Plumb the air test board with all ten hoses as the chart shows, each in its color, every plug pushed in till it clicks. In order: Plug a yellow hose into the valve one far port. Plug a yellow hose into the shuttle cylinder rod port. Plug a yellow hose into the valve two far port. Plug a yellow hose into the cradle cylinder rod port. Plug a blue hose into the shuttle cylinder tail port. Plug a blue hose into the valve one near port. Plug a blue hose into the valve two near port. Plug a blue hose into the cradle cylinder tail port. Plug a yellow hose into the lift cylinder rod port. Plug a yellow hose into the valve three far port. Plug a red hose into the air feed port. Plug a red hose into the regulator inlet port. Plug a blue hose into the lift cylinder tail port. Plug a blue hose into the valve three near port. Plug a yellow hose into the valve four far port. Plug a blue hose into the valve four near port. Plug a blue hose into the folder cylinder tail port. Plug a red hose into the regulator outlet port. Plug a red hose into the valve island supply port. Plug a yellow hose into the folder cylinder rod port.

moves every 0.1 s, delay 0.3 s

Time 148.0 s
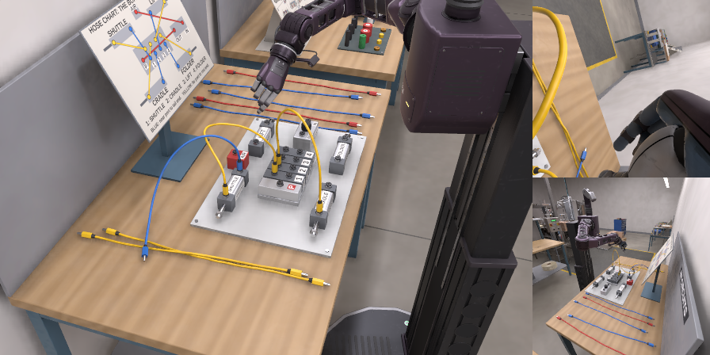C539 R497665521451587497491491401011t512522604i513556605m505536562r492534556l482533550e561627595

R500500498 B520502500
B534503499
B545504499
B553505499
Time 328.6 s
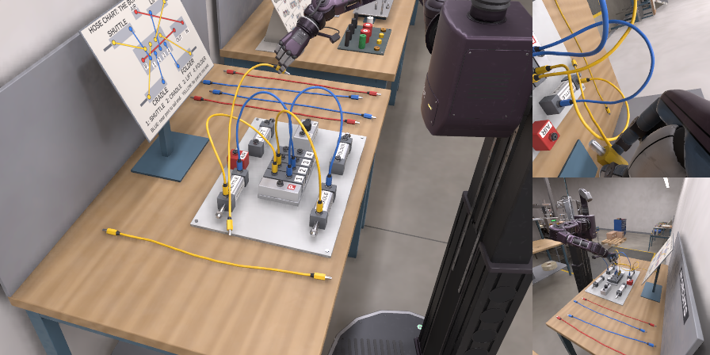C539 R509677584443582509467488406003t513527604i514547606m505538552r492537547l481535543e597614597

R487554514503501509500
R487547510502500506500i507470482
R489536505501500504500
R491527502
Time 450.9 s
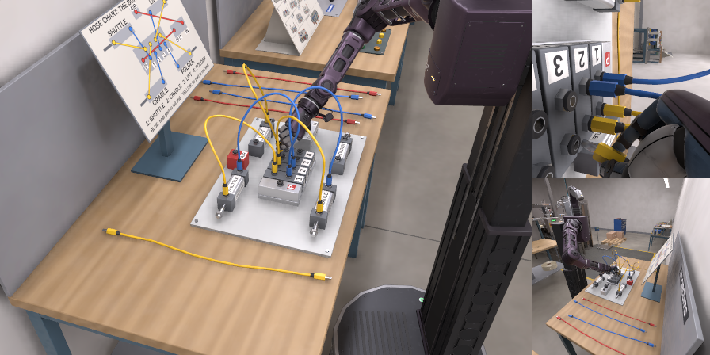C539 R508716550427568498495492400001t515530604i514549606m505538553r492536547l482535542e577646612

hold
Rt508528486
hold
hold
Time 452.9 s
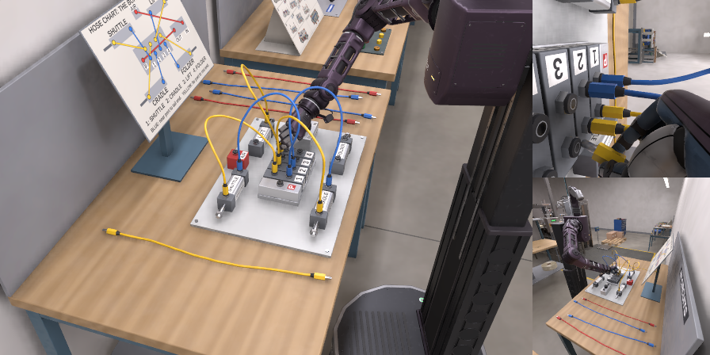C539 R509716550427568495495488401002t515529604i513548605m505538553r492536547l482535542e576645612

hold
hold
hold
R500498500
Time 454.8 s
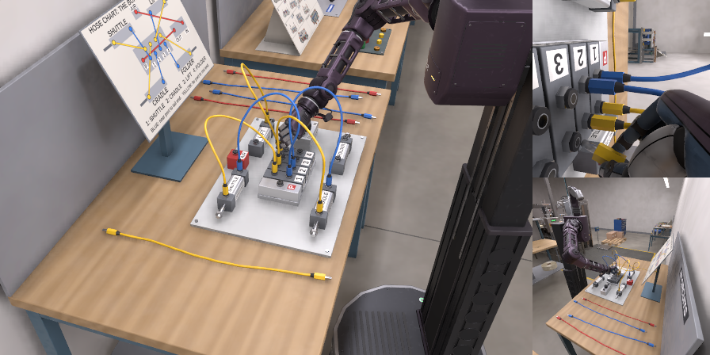C539 R508716551427568495495488401002t515529604i513548605m505538553r492536547l482535542e575644612

R502503498
R501502498
R503501498
R505500497
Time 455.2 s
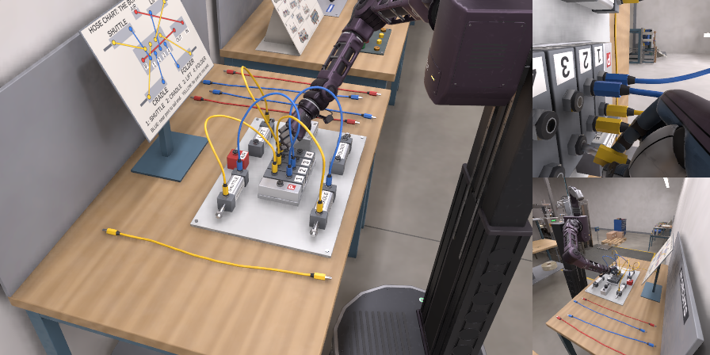C539 R509717551427568495495488401002t512529604i513549605m505538553r492536547l482535542e575645612

R506500497t506529486
R506501496
R504500497500500500500
hold
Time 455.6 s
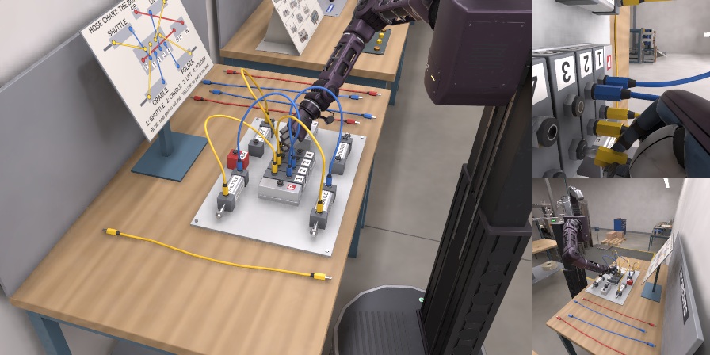C539 R510717550427568495495488401002t510529604i513549605m505538553r492536547l482535542e577645612

hold
hold
hold
hold
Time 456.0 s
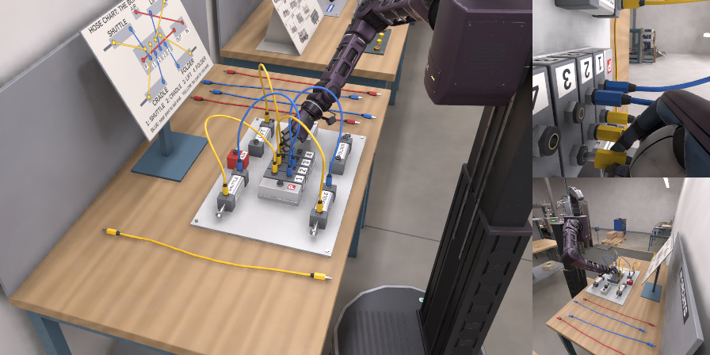C539 R511718550427568495495488401002t510529604i513548605m505538553r492536547l482535542e577646612

Rt508529485
hold
R502502500
R503505502
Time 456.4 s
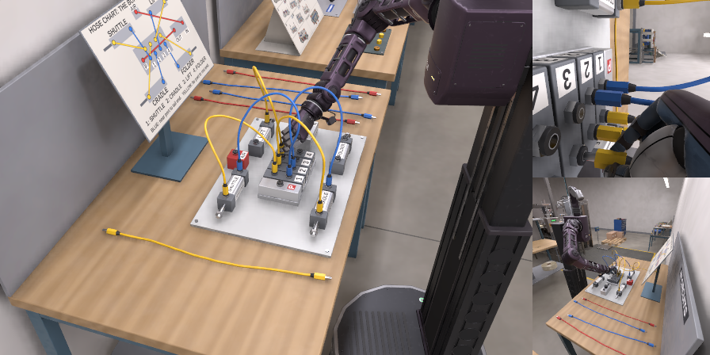C539 R511718550427568495495488401002t510529604i513548605m505538553r492536547l482535542e577646612

R503508502
R503511501t506530485i507469482
R503512501
R501513500
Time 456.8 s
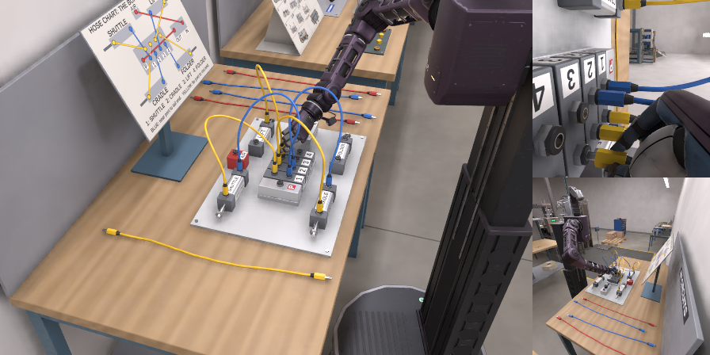C539 R511719550426567495495488401001t511529604i513549605m505538553r492536547l482535542e577646612

R500511500
R501508501
hold
hold
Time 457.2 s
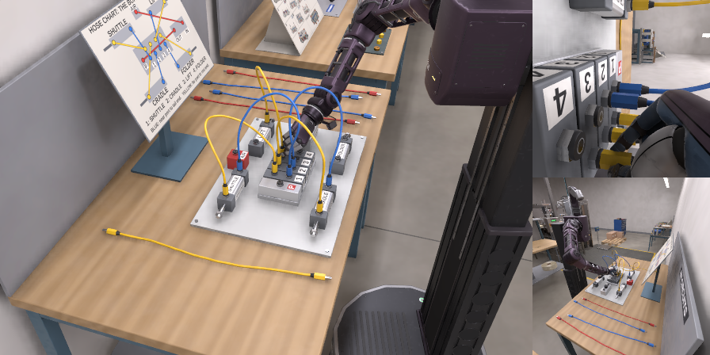C539 R512722550426567495495487401000t506530603i513549606m505538553r492536547l482535542e576647610

hold
R500503500t511528487
R500501499t510521492i505476488m500500502r500500501l500500501
R499500499t508505499i502493497m500499506r500499503l501498504
Rt507494502i500505500m500500506r500498506l501498506
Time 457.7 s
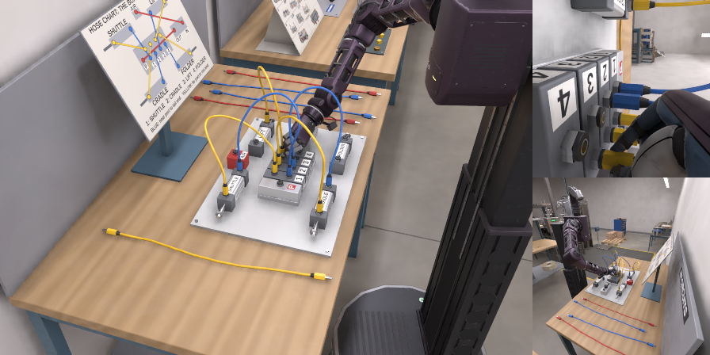C539 R512722550426567495495487401000t505531603i513549606m505538553r492536547l482535542e576647611

R500501499t506492502i499507500m500499507r500499505l500498504
R501500498t505492501i499507499l500499503
R504495498t502495500m500499503r500500502l500499503
R507491499t500499500i500501500m500500502l500500504
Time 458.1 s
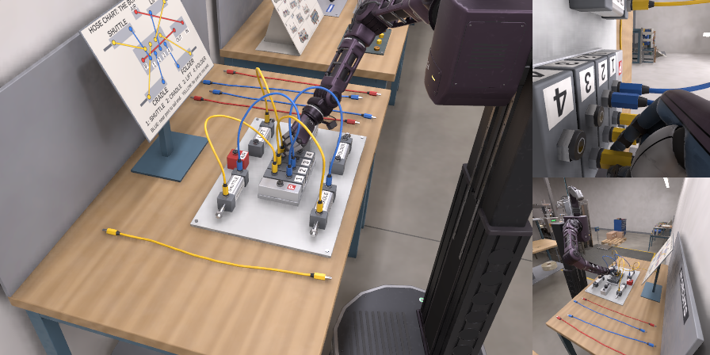C539 R512722550427568495495488401004t511528604i514552606m505537558r492534551l482533547e576647611

R510486499r500500502l500500502
R510482500r500500502
R499478501499500500500
R489475502498500500500
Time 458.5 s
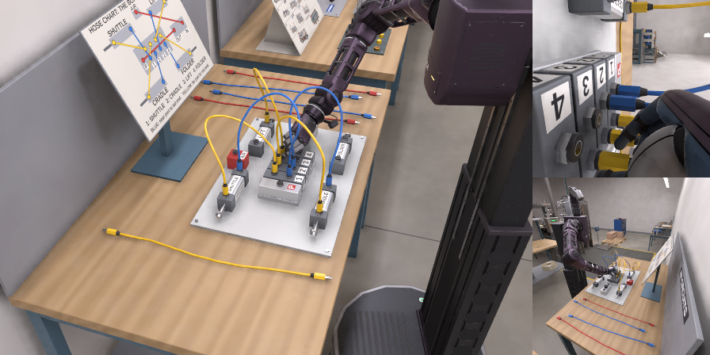C539 R513720551427568495495488401012t513522605i513558605m505536562r492534554l482532550e579646613

R495476505
R510478507
R524478511
R530475514
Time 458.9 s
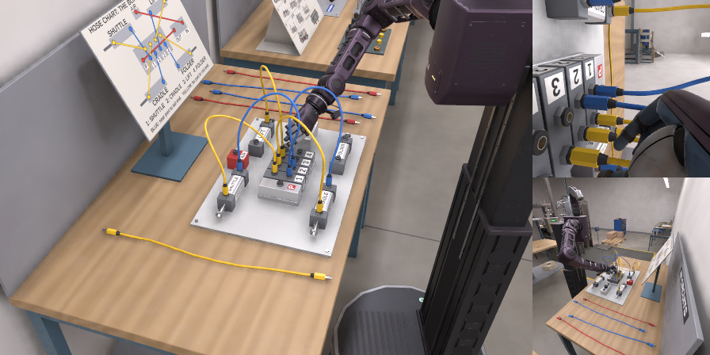C539 R513711552427568494495486401012t513522605i513557605m505536563r492534555l482533551e582642616

R532474517
R531477517500500498500
R526484514501500494500
R519489510502500491500
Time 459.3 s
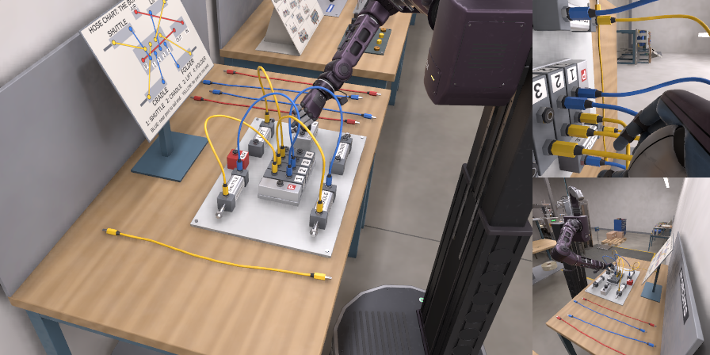C539 R522702558427568494495486401012t513522605i513557605m505536563r492534555l482533551e592631622

R515493508503501490500
R514494507503501489500
R512496505503501488500
R510498503503500488500
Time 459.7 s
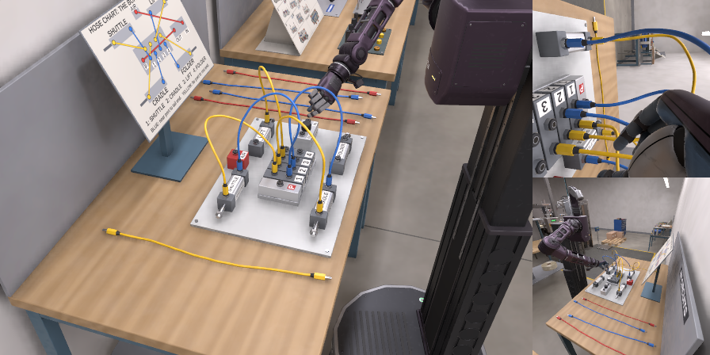C539 R532695564433574496494489401012t513522605i513557605m505536563r492534555l482533551e599622625

R508500501503500488500
R507500501503501488500
R505500500503501492500
hold
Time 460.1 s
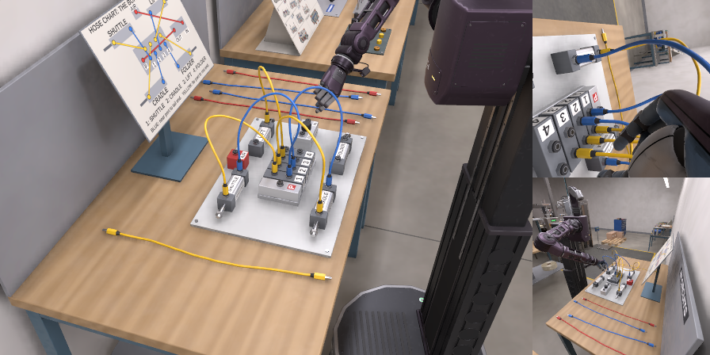C539 R537695567445584500491494401012t513522605i513557605m505536563r492534555l482533551e601618625

hold
hold
R500489501499501497500t500498500i500502500
R502479506499502493500
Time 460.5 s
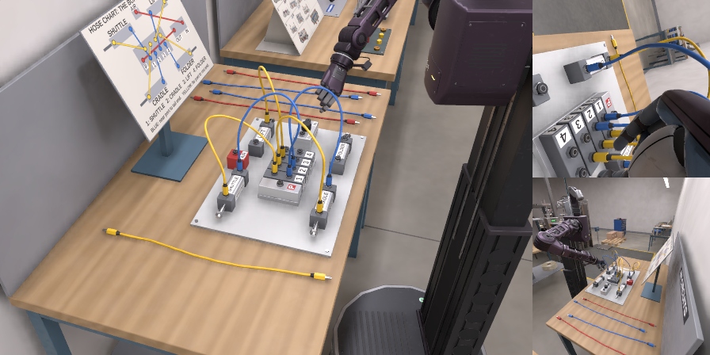C539 R539695568453588503490498401012t513522605i513557605m505536563r492534555l482533551e601618625

R507473517499503487500
R512476529498505481500
R518482543497506475500
R522491552497507473500
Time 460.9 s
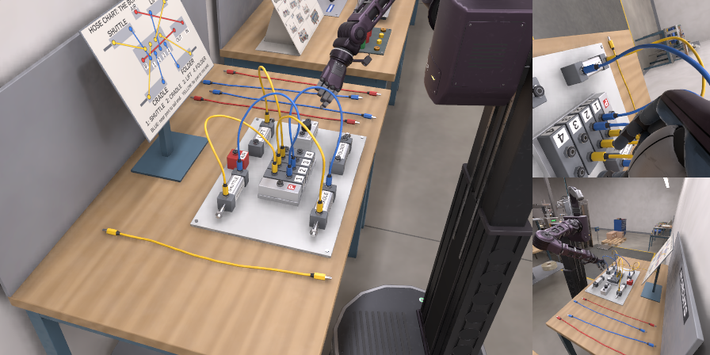C539 R540690570459591503488497401014t513521605i513558605m505536563r492534555l482533551e604613626

R523498557496507472500
R523505558497507472500
R522517555497506473500
R520530550498506475500
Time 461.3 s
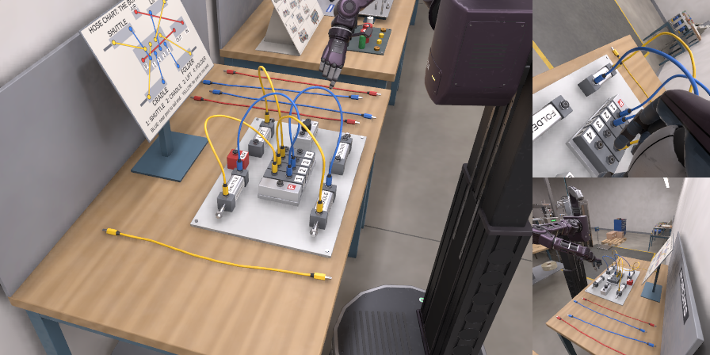C539 R549684588492600501479499402015t513520605i513559605m505536563r492534555l482533551e610607626

R516545540499505478500
R511555529500504483500
R508562518500503487500
R505562511501502491500
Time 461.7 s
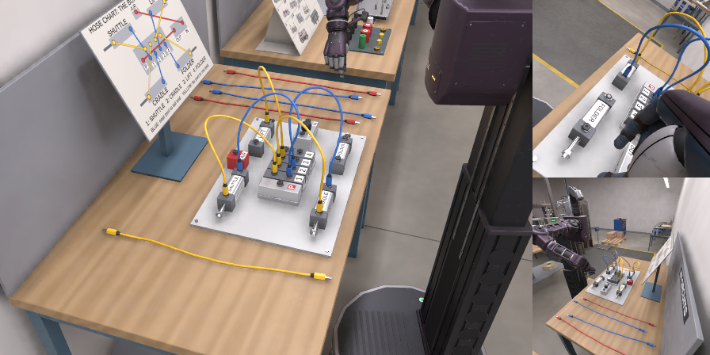C539 R559692609526596494471502404015t513520605i513559605m505536563r492534555l482533551e603614626

R504556506
R503548503
R503537501
R502528499
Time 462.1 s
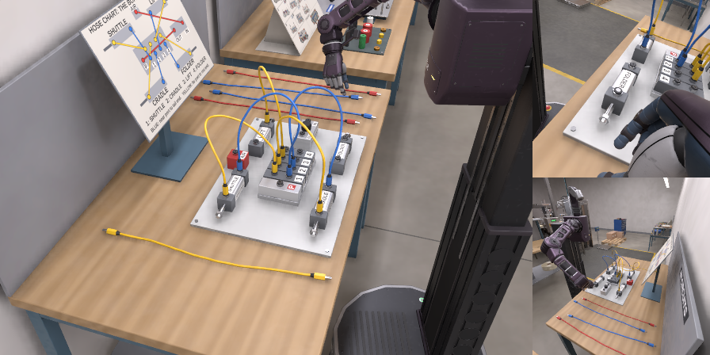C539 R562715617541591491467506406015t513520605i513559605m505536563r492534555l482533551e591632622

R501515499
R500505499
R500500499
hold
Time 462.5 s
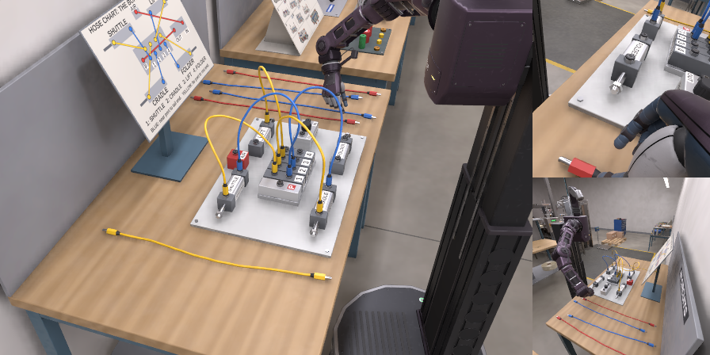C539 R562729617542590492468507406015t513520605i513559605m505536563r492534555l482533551e586642617

hold
hold
hold
R500499500
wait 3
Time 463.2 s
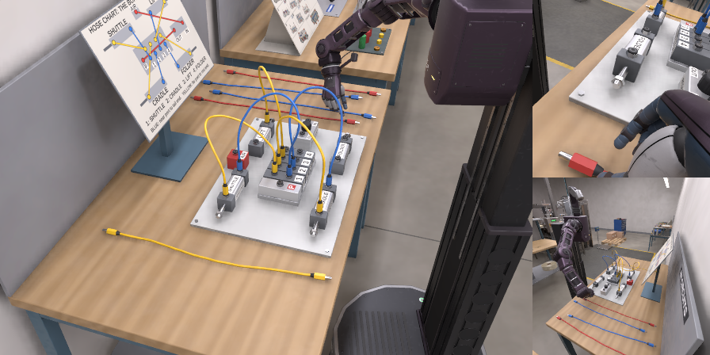C539 R562729618542591493468507406015t513520605i513559605m505536563r492534555l482533551e586642617

R504507497500499499500
R508514496500498499500
R511518495500497500500
R510517496500497500500
R509516497
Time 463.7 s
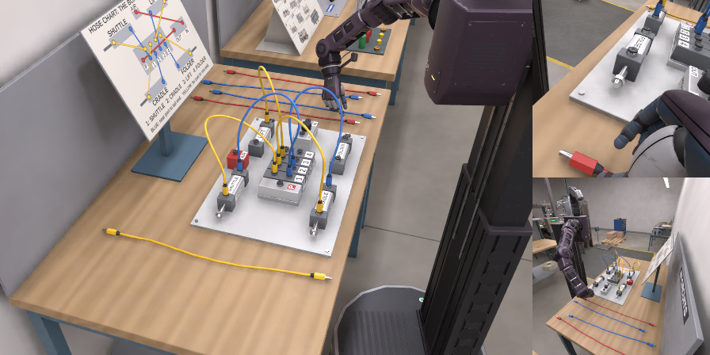C539 R563731617542590493469507405015t513520605i513559605m505536563r492534555l482533551e586644616

R508514497
R505509498
R504506499
Ri499502501
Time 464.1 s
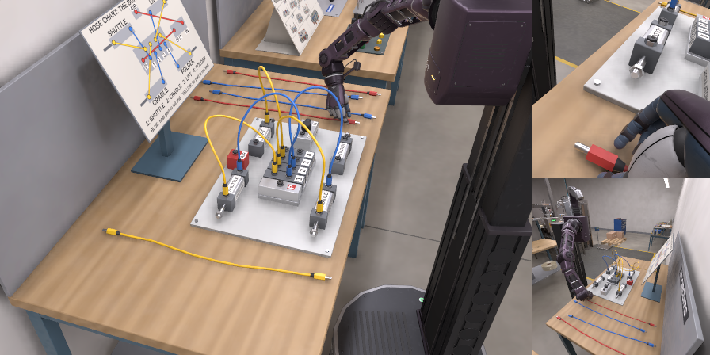C539 R567738616543590494471507404014t513520605i513558605m505536563r492534555l482533551e585649613

Ri499503501
hold
Rt500506500i499499501
Ri500498501
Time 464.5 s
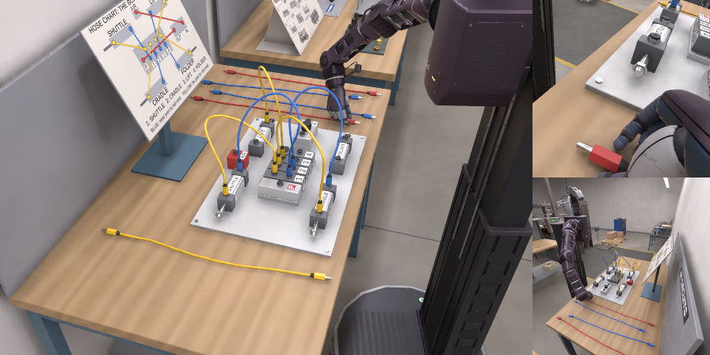C539 R567738616542590493471506404013t513520605i513556604m505536563r492534555l482533551e585650612

Rt500506500
Rt500505500i500497501
Rt500505500
Rt500505500i500497501
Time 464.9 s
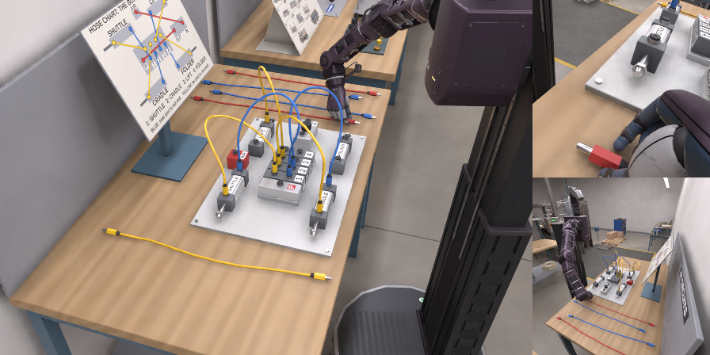C539 R567738615542590493471506404008t513526605i513555605m505536563r492534555l482533551e585650612

Rt500501500i500497500
Rt501512495i501488496m500500499r500500499l500500499
Rt502523489i503477490m500500497r500500497l501500498
Rt504531483i506469484
Rm500500497l501500498
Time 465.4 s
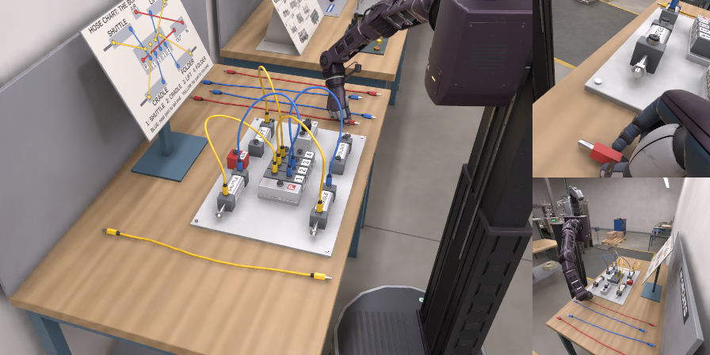C539 R567738615542590492471505404004t513529605i513555606m505536563r492534555l482533551e585650612

Rt504526487i496472485m500500497r500500498l501500498
Rt505526487i501471485r500500498
Rt507526486m500500497r500500498l500500498
Rr500500498l500500498
